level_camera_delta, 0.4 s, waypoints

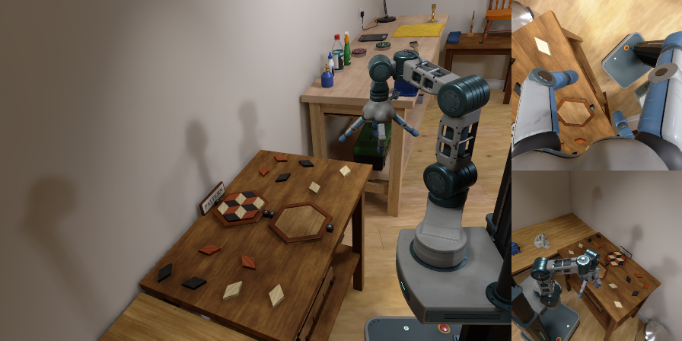R 328 686 1146, 0 100 0, -12 0 -99, 94, tips 0 -55 157, 124 0 138, 0 58 158, -124 0 138. Base. Camera 968, -9 54 84, 99 16 0

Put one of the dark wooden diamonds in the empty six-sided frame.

R500500500500500500470t500512500i500500499m500482500r500500499 B508500460
